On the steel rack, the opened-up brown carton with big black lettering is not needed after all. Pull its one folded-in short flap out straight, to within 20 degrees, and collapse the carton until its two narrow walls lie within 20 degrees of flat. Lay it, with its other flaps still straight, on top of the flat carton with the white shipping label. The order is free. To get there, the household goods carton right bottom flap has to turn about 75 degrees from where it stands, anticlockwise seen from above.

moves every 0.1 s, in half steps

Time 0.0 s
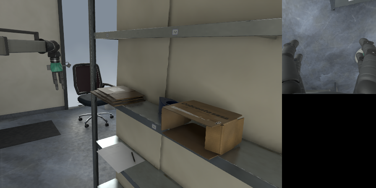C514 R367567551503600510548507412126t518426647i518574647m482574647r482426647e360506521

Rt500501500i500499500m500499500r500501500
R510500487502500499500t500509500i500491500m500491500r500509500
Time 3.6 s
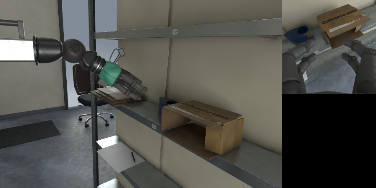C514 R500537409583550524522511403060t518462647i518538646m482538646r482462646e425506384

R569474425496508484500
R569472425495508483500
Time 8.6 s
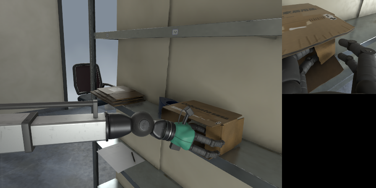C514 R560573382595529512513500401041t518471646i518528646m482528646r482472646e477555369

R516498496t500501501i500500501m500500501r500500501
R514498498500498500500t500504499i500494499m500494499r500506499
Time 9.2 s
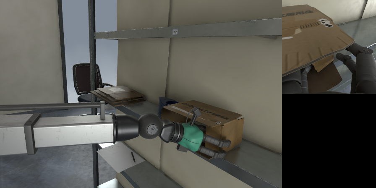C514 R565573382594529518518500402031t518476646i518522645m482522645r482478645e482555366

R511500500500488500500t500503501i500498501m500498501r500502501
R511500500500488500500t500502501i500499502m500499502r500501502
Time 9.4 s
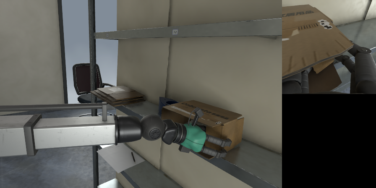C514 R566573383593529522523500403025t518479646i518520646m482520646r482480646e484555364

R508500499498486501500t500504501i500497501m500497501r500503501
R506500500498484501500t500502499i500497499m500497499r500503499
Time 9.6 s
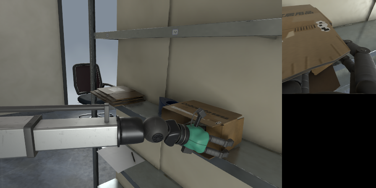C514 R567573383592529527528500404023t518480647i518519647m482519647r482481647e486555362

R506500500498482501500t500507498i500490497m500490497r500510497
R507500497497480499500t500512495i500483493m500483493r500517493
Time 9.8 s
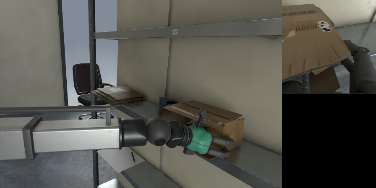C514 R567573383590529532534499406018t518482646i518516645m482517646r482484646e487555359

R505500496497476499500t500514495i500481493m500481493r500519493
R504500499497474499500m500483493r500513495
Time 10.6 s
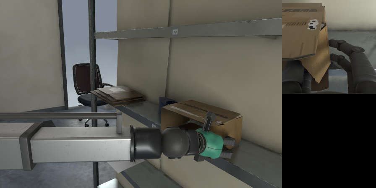C514 R568573383579529554557496418000t518491644i518505643m482508643r482493643e495555347

hold
R500494500
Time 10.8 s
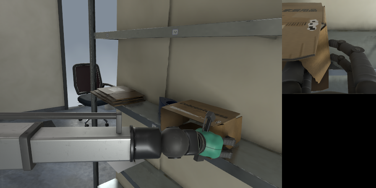C514 R568573383579529554557497418000t518491644i518505643m482508644r482494643e495555347

R500482500e500482500
R500466500e500468500
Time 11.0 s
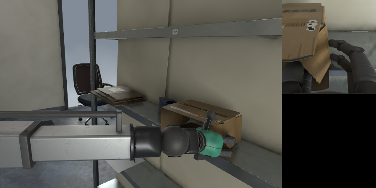C514 R568571383579529554557496418000t518490644i518505643m482508644r482494643e495554347

R500456500e500458500
R500458500e500458500
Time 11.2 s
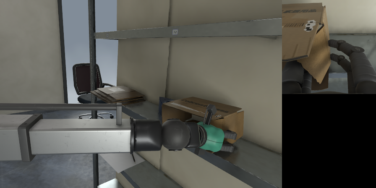C514 R568567383579529554557496418000t518490644i518505643m482508644r482494643e495549347

R500470500r500510495e500470500
hold
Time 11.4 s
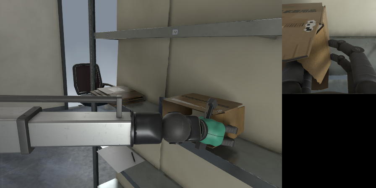C514 R568563383579529554557496418000t518490644i518505643m482508644r482494643e495545347

hold
R497500499
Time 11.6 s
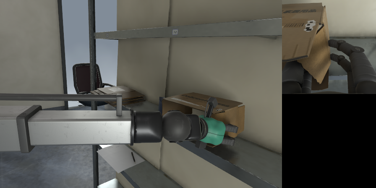C514 R568563383579529554557496418000t518490644i518505643m482508644r482494643e495545347

R485496495504500500500
R468492489506502500500
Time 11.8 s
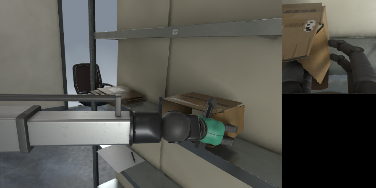C514 R567563382579528554557497418000t518490644i518505643m482508644r482494643e494545347

R443488486508502499500
R425486489510502498500
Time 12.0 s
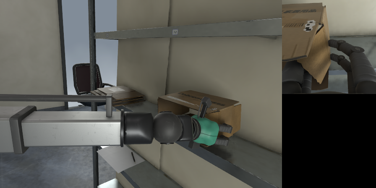C514 R561561381580526555557499418000t518490644i518505643m482508644r482494643e487545345

R417486503510502498500
R416488521508502499500
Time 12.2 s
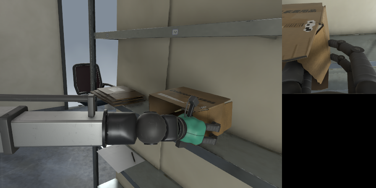C514 R552560381580524555556502417000t518490644i518505643m482508644r482494643e478545345

R415490541506504500500
R417492557506506500500
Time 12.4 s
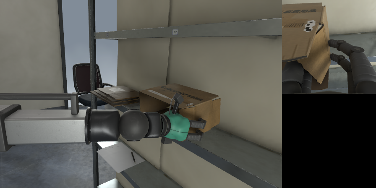C514 R543559385581522554555504416000t518490644i518505643m482508644r482494643e468545349

R420494569504506499500
R424496574502506499500
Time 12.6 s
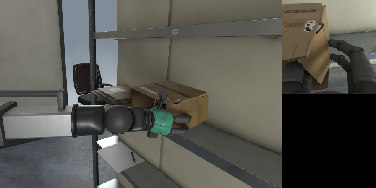C514 R534558392583521553553505415000t518490644i518505643m482508644r482494643e458545356

R430498578502504499500
R434498583
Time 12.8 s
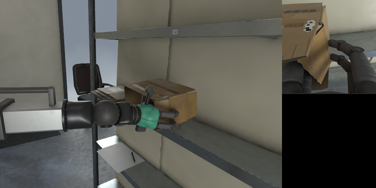C514 R526558401584520551551505414000t518490644i518505643m482508644r482494643e450545364

R437498586
R440500587
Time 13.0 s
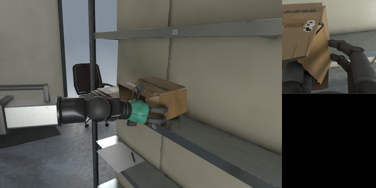C514 R519558410584520551551505414000t518490644i518505643m482508644r482494643e444545371

R441500588
R439500589
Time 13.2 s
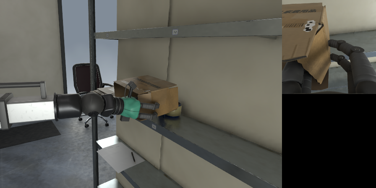C514 R512558420584520551551505414000t518490644i518505643m482508644r482494643e438545379

R440500587
R440500587i500493497m500490496r500511494
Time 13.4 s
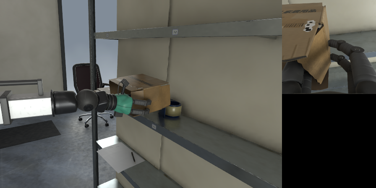C514 R506558430584520551551505414000t518490644i518505643m482508644r482494643e432545387

R441500588
R441500590
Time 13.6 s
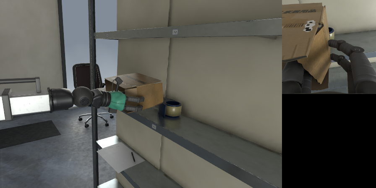C514 R499558439584520551551505414000t518490644i518505643m482508644r482494643e426545395

R443500590
R443500590
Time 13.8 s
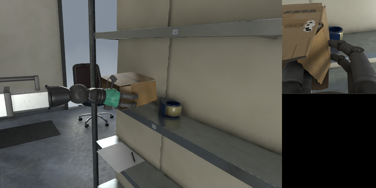C514 R493558449584520551551505414000t518490644i518505643m482508644r482494643e421545404

R447500588
R455500587
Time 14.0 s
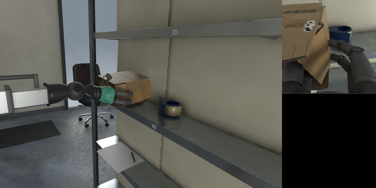C514 R487558459584520551551505414000t518490644i518505643m482508644r482494643e416545412

R467500589
R478500591
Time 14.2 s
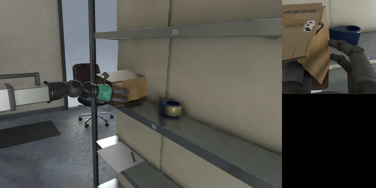C514 R483558469584520551551505414000t518490644i518505643m482508644r482494643e413545421

R490502592501500502500
R497502594
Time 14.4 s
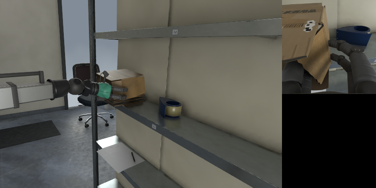C514 R481558479584521551551505414000t518490644i518505643m482508644r482494643e412545430

R501502592
R502504590498498501500
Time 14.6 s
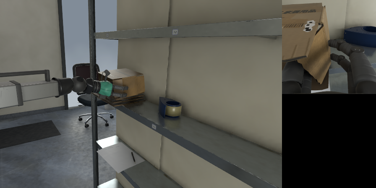C514 R481558489584521551551505414000t518490644i518505643m482508644r482494643e413545440

R502506575496498501500
R503508555496498501500
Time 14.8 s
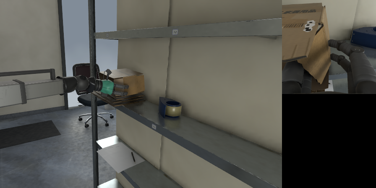C514 R482559498583522551551504414000t518490644i518505643m482508644r482494643e414545448

R502512542493498503500
R500516539488498503500
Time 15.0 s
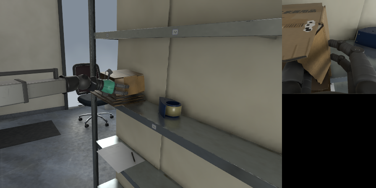C514 R482560503583524551552502414000t518490644i518505643m482508644r482494643e415545452

R500514528490498502500
R502512514493498503500
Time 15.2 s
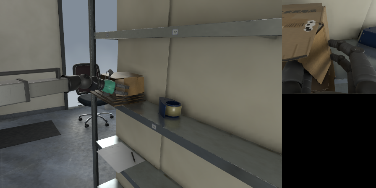C514 R482562507582527550552499415000t518490644i518505643m482508644r482494643e416545456

Rt500506498r500511494
R501502502
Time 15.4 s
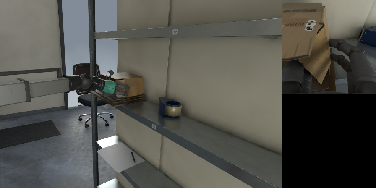C514 R482563507582528550553498415000t518490644i518505643m482508644r482494643e416545457

hold
hold
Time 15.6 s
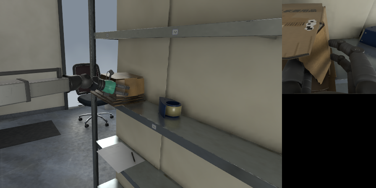C514 R482563507582529550553498415000t518490644i518505643m482509644r482494643e416545457

Rt500503498i500496498m500495498r500506497
Rt500500499i500499500m500499500r500501500
Rt500498500i500501500m500501500r500499500
Rt500497500i500503500m500503500r500497500
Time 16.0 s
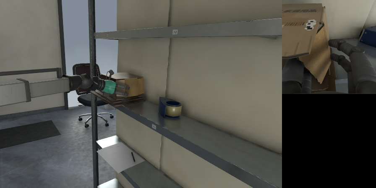C514 R482563507582529550553498415002t518489644i518506643m482510644r482492643e416545457

Rt500497500i500504500m500504500r500496500
Rt500497500r500497500
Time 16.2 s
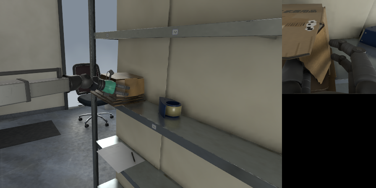C514 R482563507582529550553498415006t518487644i518508643m482512644r482490643e416545457

Rt500497501i500506501m500504501r500496501
Rt500497501i500507502m500504501r500494502
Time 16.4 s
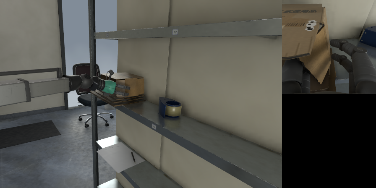C514 R482563507582528550553498415010t518485645i518511644m482514645r482489644e416545457

R496500500497506499500t500497502i500507503m500505502r500494503
R488498498497518497500t500497501i500506502r500494502
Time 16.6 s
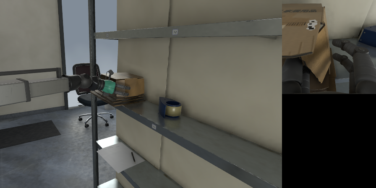C514 R481563507584529547550497413017t518483646i518516646m482516646r482485645e415545458

R481496497497526497500m500503501
R481494495496528495500r500497501
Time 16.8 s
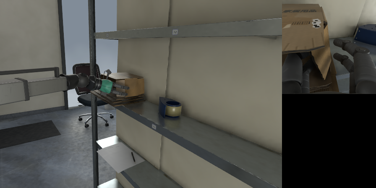C514 R479562506588528538540495409020t518482646i518518646m482518646r482482646e412545462

R479492496496528495500t500502500i500497500m500497500r500503500
R478492498496528495500t500507498i500490497m500490497r500510497
